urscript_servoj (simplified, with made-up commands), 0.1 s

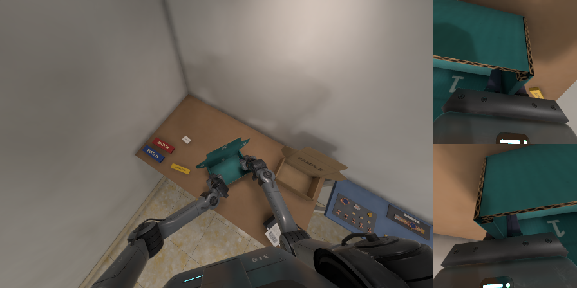R joints -12 0 6 81 -13 -42 -9, 418 -244 23, 44 11 -89, -24 97 -1, 14. L joints 18 6 -84 67 18 -65 81, 358 -24 24, 43 10 -90, -25 97 -1, 20. Torso joints 661. Base. Camera 215 -14 968, 35 -9 -93, -24 -97 0
right: servoj([-0.2093, -0.0024, 0.0976, 1.4144, -0.2235, -0.7402, -0.1502])
right: rq_move(217)
left: servoj([0.3191, 0.1023, -1.4648, 1.1711, 0.3117, -1.1372, 1.4204])
left: rq_move(201)
set_torso([0.661])
set_base([0.000, 0.000, 0.0000])

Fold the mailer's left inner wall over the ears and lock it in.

right: servoj([-0.2108, -0.0028, 0.1007, 1.3891, -0.2307, -0.7011, -0.1544])
right: rq_move(221)
left: servoj([0.3424, 0.1138, -1.5178, 1.1966, 0.3480, -1.1689, 1.4311])
left: rq_move(234)
set_torso([0.660])
set_base([0.000, 0.000, 0.0006])
